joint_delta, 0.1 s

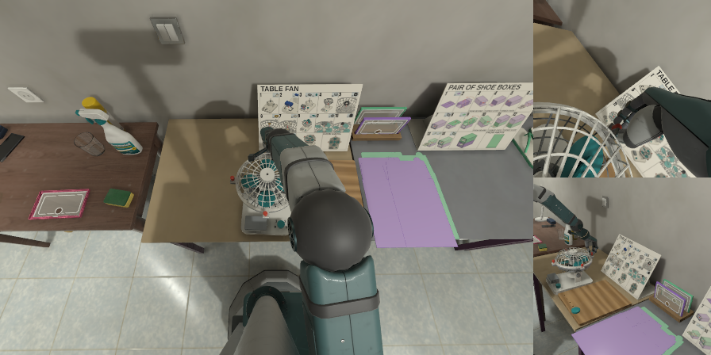R joints -98 53 81 8 -5, -53 680 187, 5 2 -100, -21 98 1, 5, tips 15 36 124, 21 57 125, 4 54 126. Torso joints 715. Base. Head 90 65. Camera -60 234 884, 0 42 -91, 100 0 0

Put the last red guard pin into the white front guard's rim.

R500501499500500495t501510496i499493497m500497498
